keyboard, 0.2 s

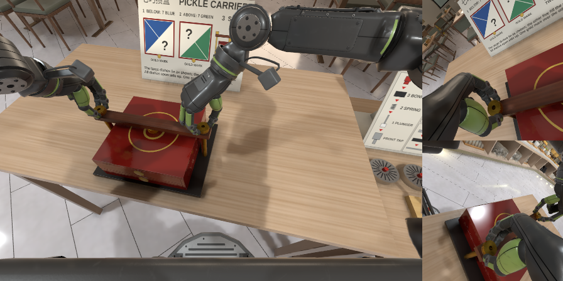R -18 349 287, 2 100 1, -92 2 -38, 20, tips 14 30 124, 24 65 125, 6 64 125, -10 40 61, -21 40 54. L -293 352 343, 1 100 -1, 4 -1 -100, 20, tips 16 -29 124, 25 -63 126, 5 -65 125, -10 -40 60, -21 -40 54. Base. Head 0 55. Camera 505, 0 82 57, 100 0 0

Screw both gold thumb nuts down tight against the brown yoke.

R> a1 r1 e19 x15 ring 0 1 -1 little -1 0 -1 L> e18 x15 ring 0 0 -1 little 0 0 -1
